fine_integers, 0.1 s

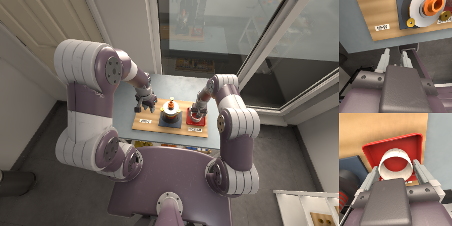R 484 -137 59, 0 0 -100, -1 -100 0, 94. L 362 165 283, 1 0 -100, -35 -94 0, 33. Base. Head 7 60. Camera 9 8 885, 49 6 -87, 12 -99 0
48427,-13689,5866,-31380,81,-32,9400,36184,16504,28322,30912,-5508,209,3349,0,0,0,1214,10524

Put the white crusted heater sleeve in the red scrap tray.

48428,-13690,7172,-31396,85,-55,9400,36170,16505,28329,30911,-5508,212,3349,-4,22,0,1212,10523
